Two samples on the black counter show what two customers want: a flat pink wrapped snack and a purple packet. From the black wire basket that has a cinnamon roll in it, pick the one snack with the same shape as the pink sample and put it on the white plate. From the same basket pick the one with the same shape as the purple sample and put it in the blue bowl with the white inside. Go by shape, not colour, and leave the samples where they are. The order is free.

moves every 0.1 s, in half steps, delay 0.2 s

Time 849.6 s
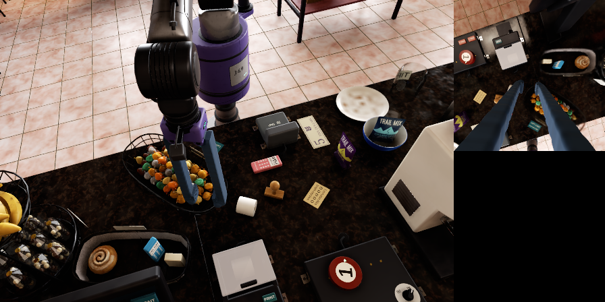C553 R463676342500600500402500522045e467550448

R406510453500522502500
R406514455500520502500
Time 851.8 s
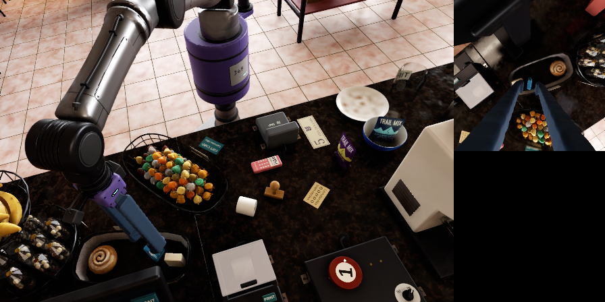C553 R426695323500600500412500548045e446586429

R500534500
R498526500
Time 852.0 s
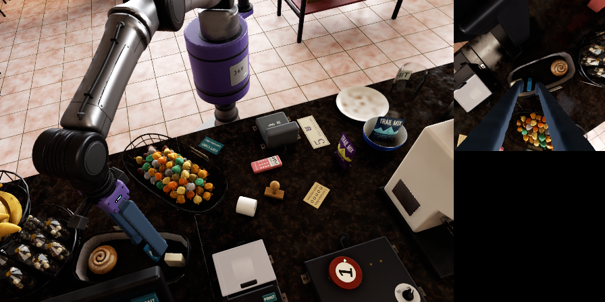C553 R426700323500600500413500549045e446587428

R498518500
R500512502
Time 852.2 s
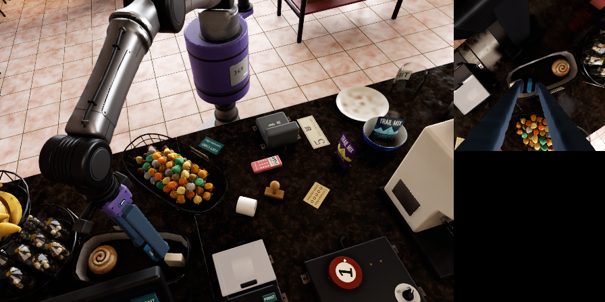C553 R426704322500600500413500549045e446588428

hold
hold
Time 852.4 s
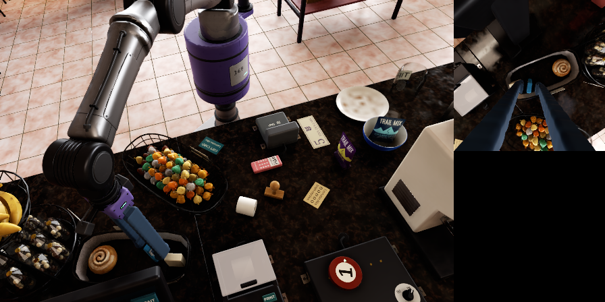C553 R426706323500600500413500549045e446588428

hold
R498498502500500500465
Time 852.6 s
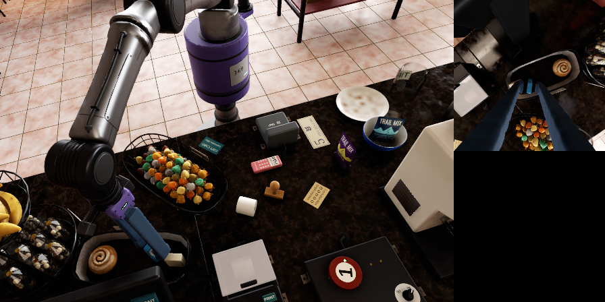C553 R426706323500600500413500549045e446588428

hold
hold
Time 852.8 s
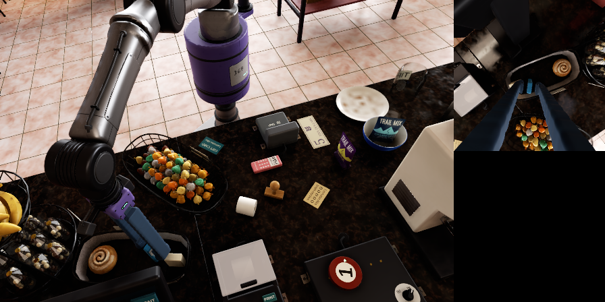C553 R426706323500600500413500549040e446588428

hold
R500496500
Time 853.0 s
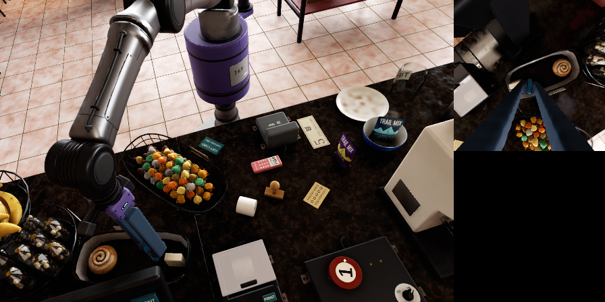C553 R426706323500600500413500549016e446588428

hold
hold
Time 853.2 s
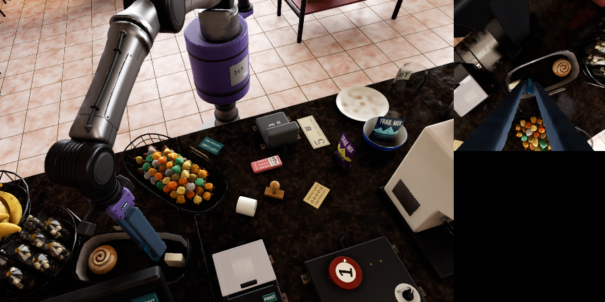C553 R426706323500600500413500549016e446588428

hold
R498474502
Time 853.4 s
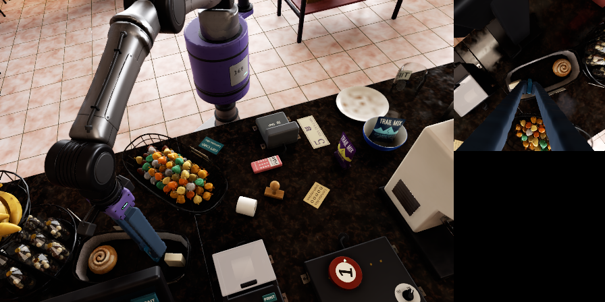C553 R426706323500600500413500549016e446588428

R498450502
R498422502
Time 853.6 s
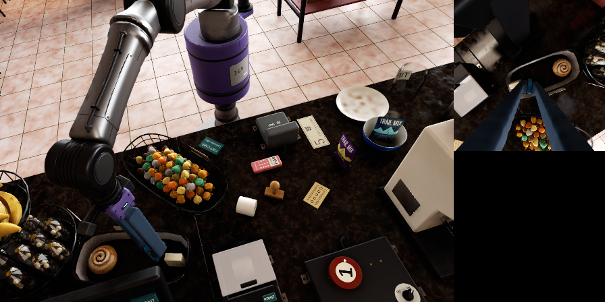C553 R426704322500600500413500549016e446587428

R500408502
R509400509
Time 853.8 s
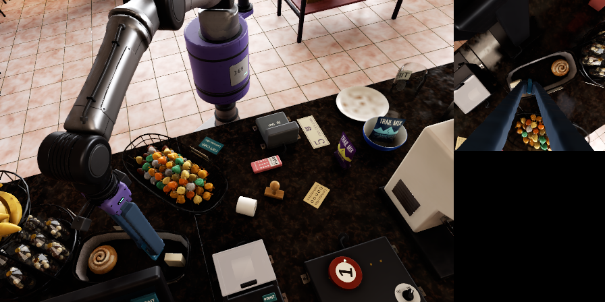C553 R426696322500600499413500549016e446585429

R521404517
R538422531
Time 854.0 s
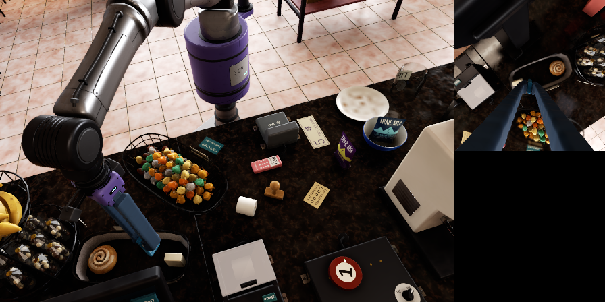C553 R427686323500600500413500549016e447583430

R553446544
R566460555
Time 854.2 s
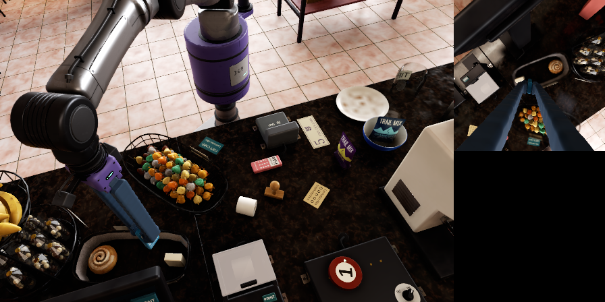C553 R431677326500600500413500549016e449576433

R575470561
R581478566
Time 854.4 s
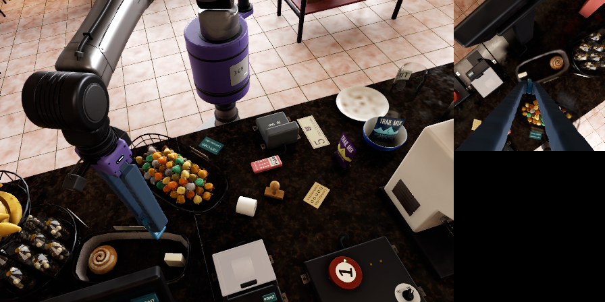C553 R438673332500600500413500549016e454564439

R583484566
R583488566
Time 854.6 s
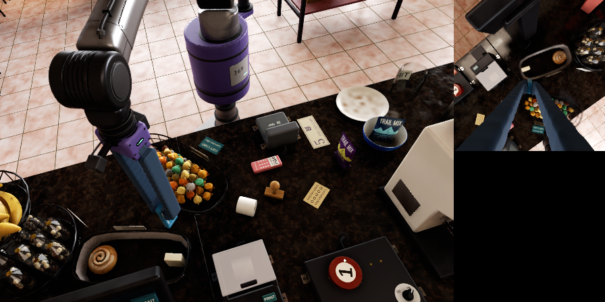C553 R447671339499600499413500549016e459553447

R583492566
R583496566
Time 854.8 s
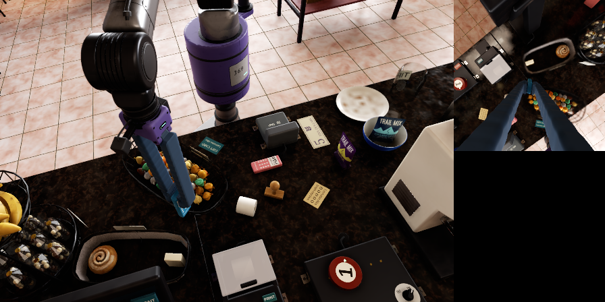C553 R457670346499600499413500549016e464544454

R581496566
R581496566
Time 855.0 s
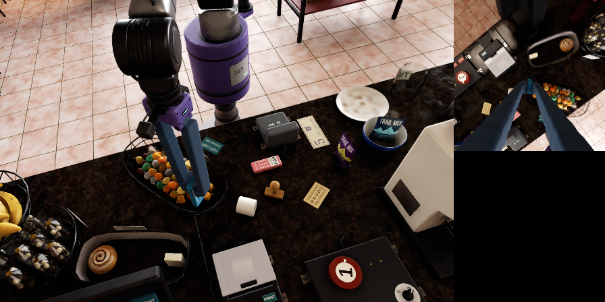C553 R466670353499600499413500549016e469538460

R583496566
R583496564
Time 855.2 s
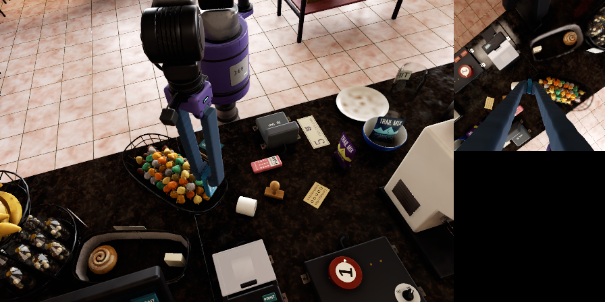C553 R475670361499600499413500549016e474533466

R583496566
R581496566
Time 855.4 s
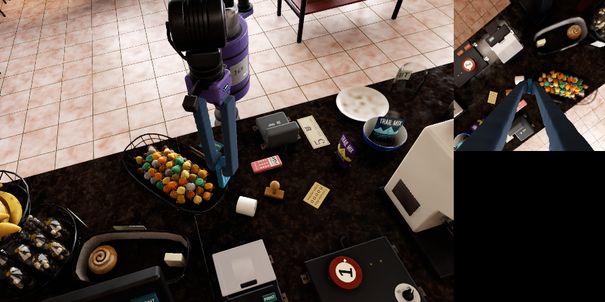C553 R485670368499600499413500549016e478528471

R581496566
R583496566
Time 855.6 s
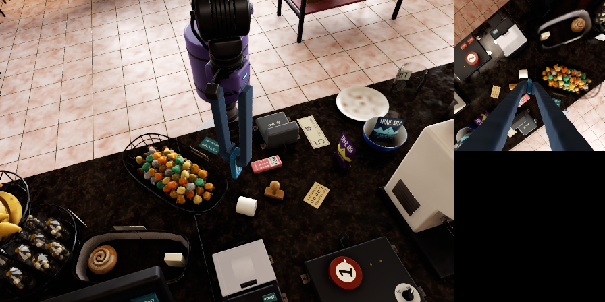C553 R494670375499600499413500549016e482525477

R583496566
R581496566
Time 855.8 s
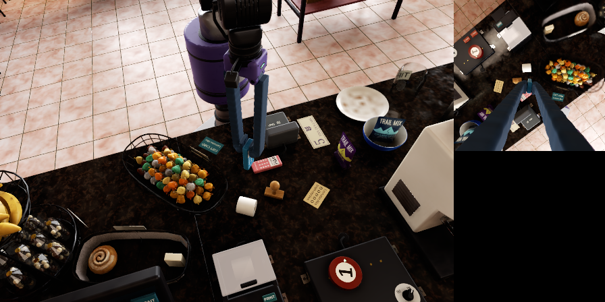C553 R503670383499600499413500549016e486522482

R581496566
R583496566
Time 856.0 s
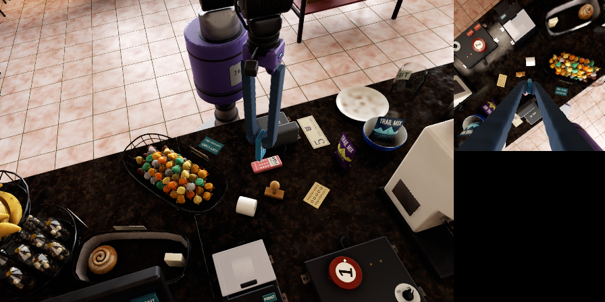C553 R512670390499600499413500549016e489519487

R583496564502500498500
R583496564
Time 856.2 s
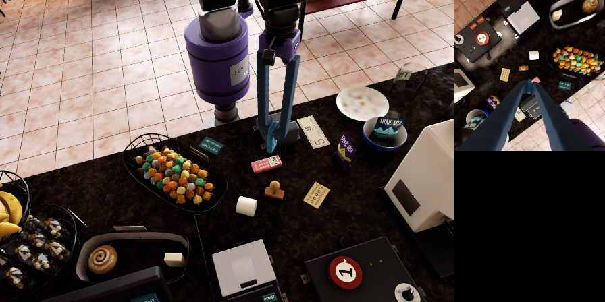C553 R522670397499600499413500549016e493517491

R581498566
R581498566
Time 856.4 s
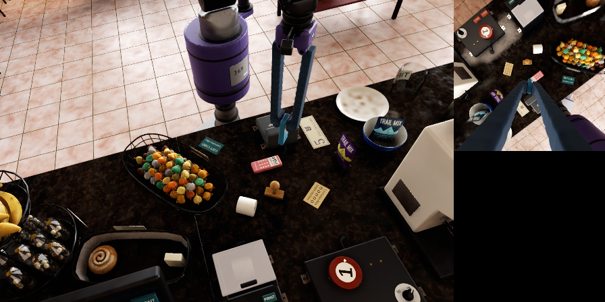C553 R531670404499600499413499549016e497516496

R583496566
R583496564
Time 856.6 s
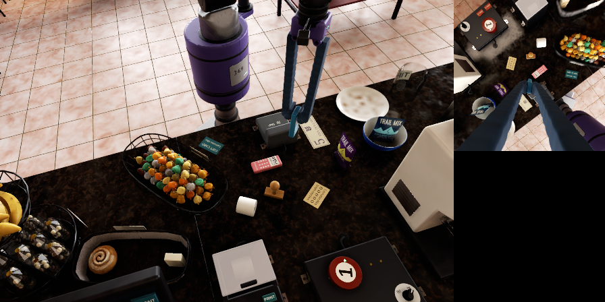C553 R540670412499600499413500549016e500514500

R581496564
R581498564
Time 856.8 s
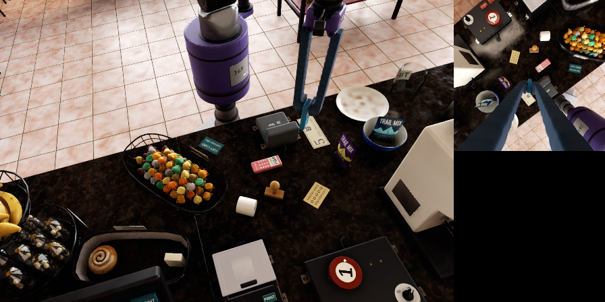C553 R550670419499600499413499549016e503514504

R583498566
R583496566
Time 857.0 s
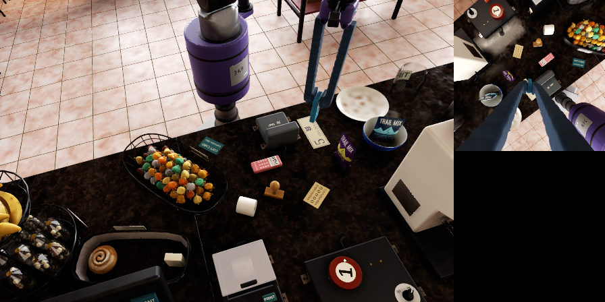C553 R559670426499600499413500549016e506513507

R583496564
R581496564
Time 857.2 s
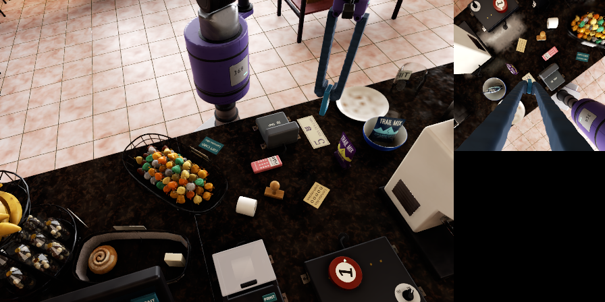C553 R568670434499600499413500549016e510513510

R581498564
R583500564
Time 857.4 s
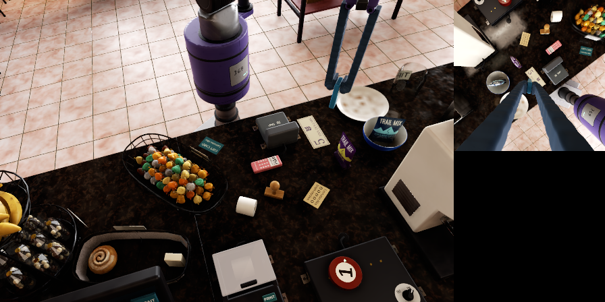C553 R578669441499600499413500549016e514513512

R583502564
R581510564
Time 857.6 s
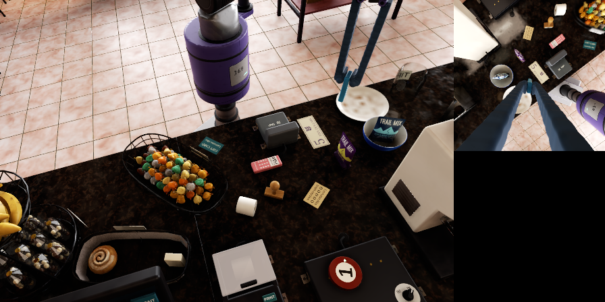C553 R587670448499600499413500549016e518514515

R579518562
R576534559
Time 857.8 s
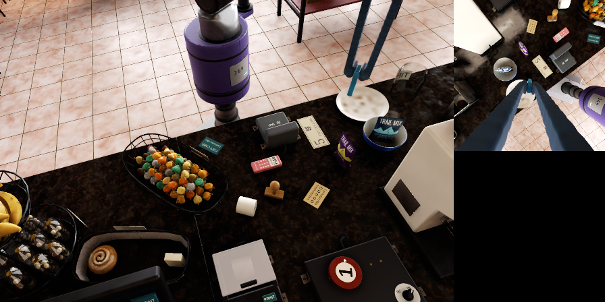C553 R596671456499600499413499549016e523515517

R570550555
R555566544
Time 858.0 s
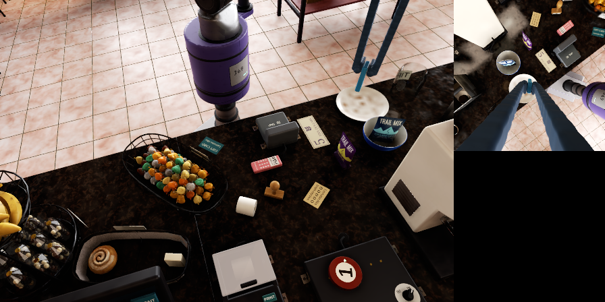C553 R605675462499600499413500549016e528517518

R538578531
R519582519
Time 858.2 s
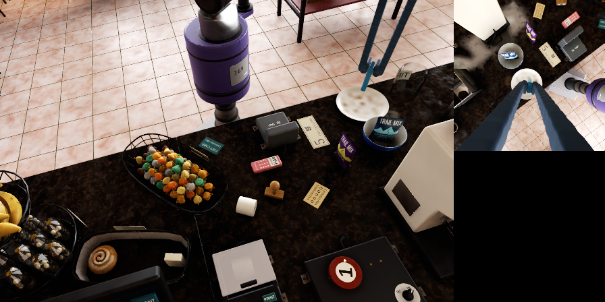C553 R612682468499600499413499549016e535520517

R507572508
R500554502
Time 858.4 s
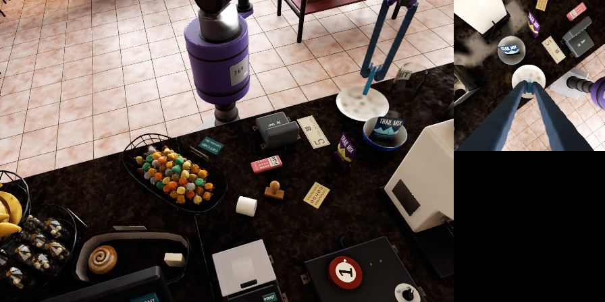C553 R614692470499600500413499548016e540523516

R498540500
R498522500
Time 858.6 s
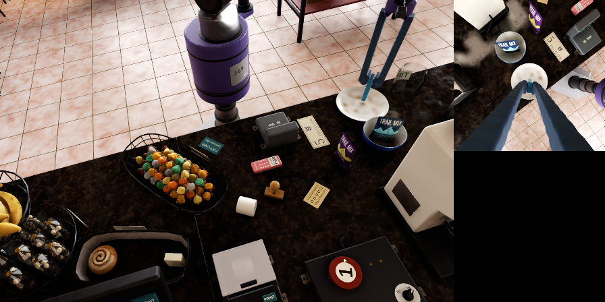C553 R615699470500600500413500549016e542525514

hold
R498498502
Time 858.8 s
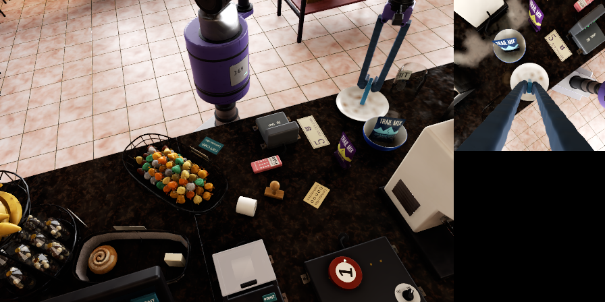C553 R615702470500600500413500549016e543526513

hold
hold
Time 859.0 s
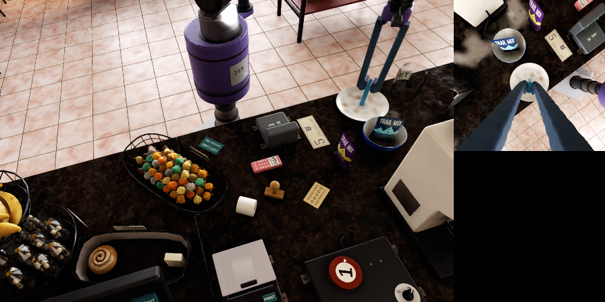C553 R615702470501600500413500549016e543526513

R498500500
R498504500
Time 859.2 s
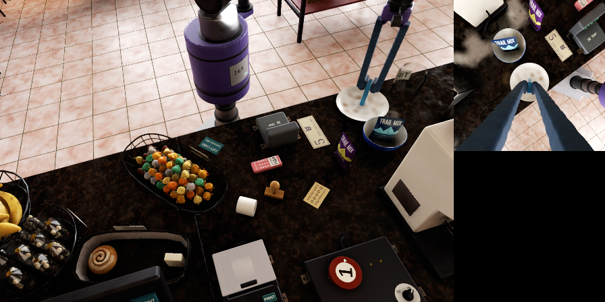C553 R615702470500600500413500549016e544526513

R498506502
R498508502
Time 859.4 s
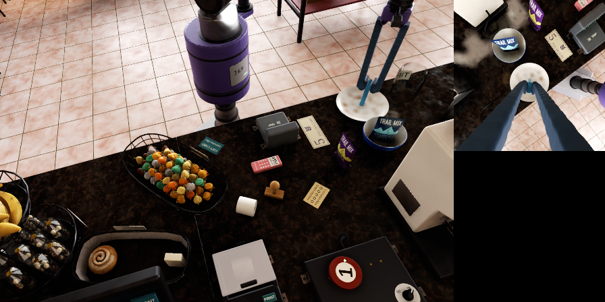C553 R615703470500600500413500549016e544527513

R498508502
R500506500
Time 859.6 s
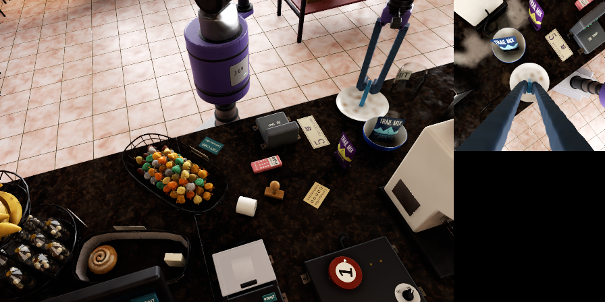C553 R615704470500600500413500549016e544527512

R500506500
R498506500
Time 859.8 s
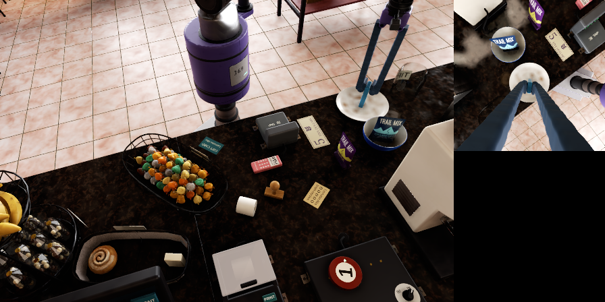C553 R615705470500600500413500549016e545528512

R498508502
R498496502
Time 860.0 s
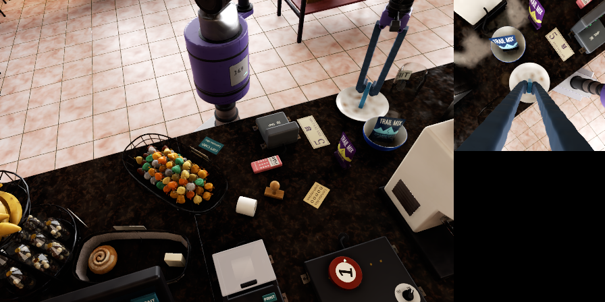C553 R615706470500600500413500549016e545528512

hold
hold
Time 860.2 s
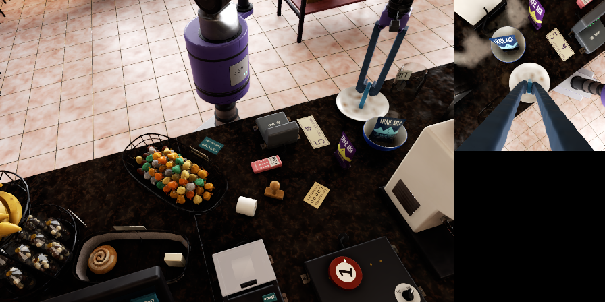C553 R614706470501600500413501549016e545528512

hold
R500496500
